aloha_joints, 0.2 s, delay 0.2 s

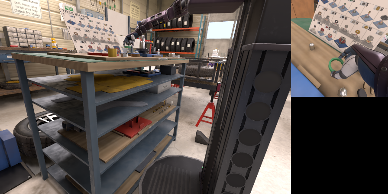R joints 82 71 -102 67 132 -38 -17, 542 -415 936, 2 42 -91, 100 -3 1, 30, tips 13 10 105, 13 68 106, 5 38 53, -9 36 47, -18 35 43. Torso joints 686. Base. Camera 86 562 891, 28 -91 -30, -95 -31 5
[1.438, 1.238, -1.781, 1.164, 2.302, -0.661, -0.302, 0.37, 0.013, 0.010, 0.105, 0.013, 0.068, 0.106, 0.005, 0.038, 0.053, -0.009, 0.036, 0.047, -0.018, 0.035, 0.043, 0.686, 0.000, 0.000, 0.000]

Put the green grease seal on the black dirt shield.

[1.598, 1.490, -1.758, 1.624, 2.075, -0.781, -0.117, 0.18, 0.014, 0.022, 0.103, 0.014, 0.056, 0.105, 0.005, 0.038, 0.053, -0.009, 0.036, 0.047, -0.018, 0.035, 0.042, 0.686, 0.000, 0.000, 0.000]
